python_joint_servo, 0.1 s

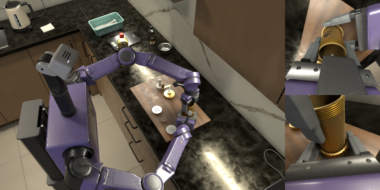R joints 65 19 95 73 104 15 -45, 630 114 35, 43 84 -34, 89 -45 0, 71. L joints 113 9 44 57 109 86 130, 631 116 93, 0 0 -100, -84 -54 0, 60. Torso joints 733. Base. Camera 288 -726 1193, 7 67 -74, 98 -18 -7
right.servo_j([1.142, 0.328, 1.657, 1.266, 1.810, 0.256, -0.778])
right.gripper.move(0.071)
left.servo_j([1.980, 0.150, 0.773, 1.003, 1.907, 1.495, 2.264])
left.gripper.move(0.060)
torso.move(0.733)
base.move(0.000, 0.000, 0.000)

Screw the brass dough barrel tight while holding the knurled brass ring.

right.servo_j([1.139, 0.325, 1.659, 1.262, 1.811, 0.258, -0.783])
right.gripper.move(0.061)
left.servo_j([1.968, 0.161, 0.801, 1.006, 1.871, 1.505, 1.845])
left.gripper.move(0.050)
